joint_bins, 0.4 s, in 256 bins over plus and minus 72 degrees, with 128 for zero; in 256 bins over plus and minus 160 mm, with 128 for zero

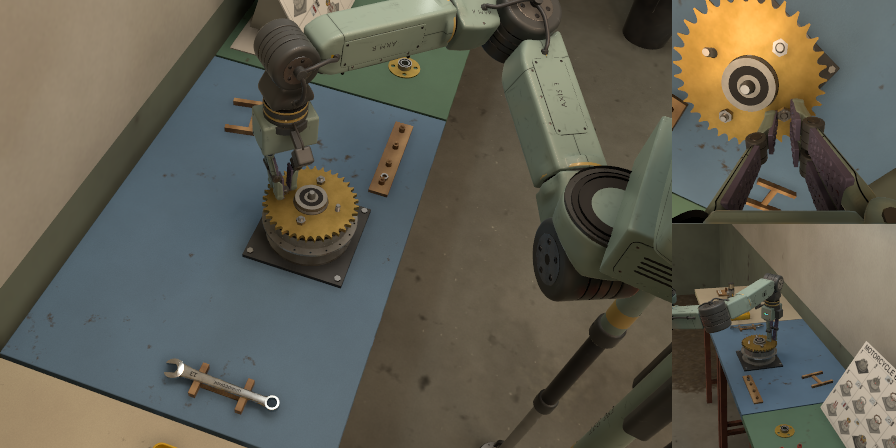R joints 57 108 -81 110 -70 92 -85, 675 9 110, 0 0 -100, 65 76 0, 13. Torso joints 618. Base. Camera 337 621 903, 23 -57 -79, -89 -46 8

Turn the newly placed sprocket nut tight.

125 119 134 127 122 137 55 58 128 128 128 128
